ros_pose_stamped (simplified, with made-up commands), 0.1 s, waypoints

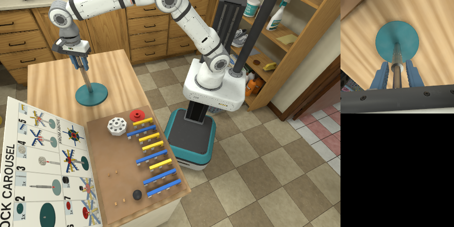R 371 -568 1061, 0 0 -100, 18 -98 0, 32. Base. Camera 892 -51 1605, -60 -10 -80, -28 96 9
pose: {position: {x: 0.3708, y: -0.5677, z: 1.0615}, orientation: {x: 0.996, y: 0.088, z: -0.001, w: 0.000}}
gripper: {position: 0.0322}
base: {forward: 0.0000, left: 0.0000, turn_left: 0.000}

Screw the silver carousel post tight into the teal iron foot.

pose: {position: {x: 0.3708, y: -0.5673, z: 1.0612}, orientation: {x: 0.896, y: 0.444, z: -0.001, w: 0.001}}
base: {forward: -0.0001, left: 0.0000, turn_left: 0.000}
